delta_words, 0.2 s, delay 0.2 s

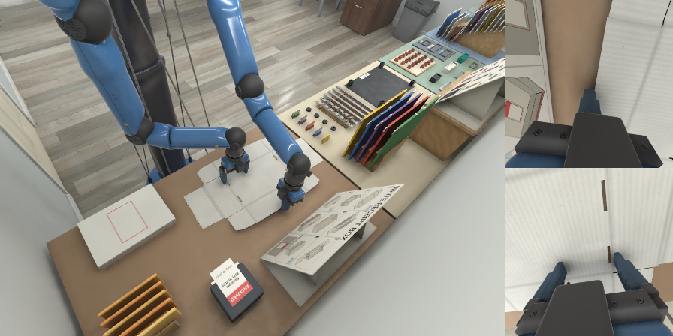R -9 899 608, 0 100 0, -82 0 -57, 92. L 188 890 465, -4 99 -17, -52 12 85, 0. Base. Camera 914, 6 81 58, 100 -7 0

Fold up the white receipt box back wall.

R left 1 down 13 near 1 tipnear 1 tipleft 1 open 2 L left 6 up 19 away 12 ccw 2 tipleft 13 open 1 B500500500
